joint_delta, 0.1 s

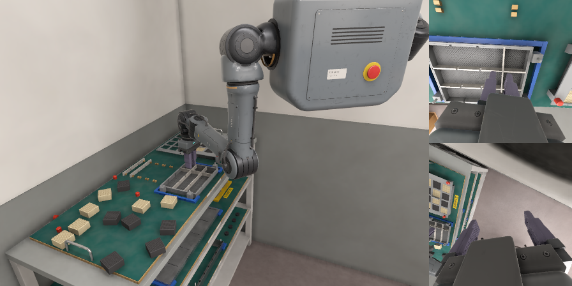R joints 121 22 -123 84 -73 30 149, 560 -173 399, 0 0 -100, 0 -100 0, 94. L joints -7 -1 19 108 6 -100 22, 366 379 65, 1 1 -100, 74 -67 0, 20. Torso joints 535. Base. Camera -725 455 656, 90 -15 -41, -18 -98 -3

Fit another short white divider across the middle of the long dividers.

L533500545471460502406500 B500500500
